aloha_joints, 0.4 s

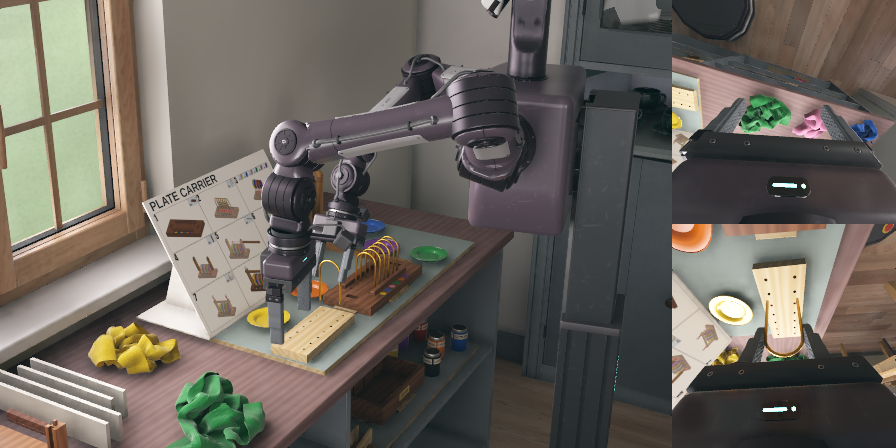R joints 89 34 -111 108 -43 -3 80, 438 6 134, 8 45 -89, -98 17 0, 53. L joints 16 121 -28 112 -70 24 105, 332 507 285, 0 0 -100, 0 100 0, 110. Torso joints 779. Base. Camera -159 1765 973, 29 -88 -36, -95 -32 0
[0.281, 2.113, -0.484, 1.957, -1.218, 0.422, 1.826, 1.00, 1.555, 0.590, -1.936, 1.880, -0.748, -0.057, 1.401, 0.48, 0.779, 0.000, 0.000, 0.000]

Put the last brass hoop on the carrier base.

[0.280, 2.115, -0.481, 1.954, -1.220, 0.425, 1.824, 1.00, 1.590, 0.961, -2.014, 2.042, -0.682, 0.007, 1.182, 0.40, 0.778, 0.000, 0.000, 0.000]
